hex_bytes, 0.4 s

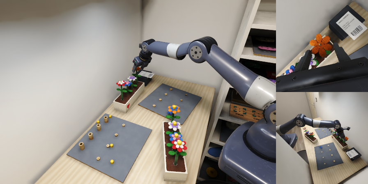R -4 534 1042, -30 86 41, 81 0 58, 62. Base. Camera 733, 0 57 82, 100 1 0

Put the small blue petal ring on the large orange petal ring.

5C780A63492C82261B6F4800800800
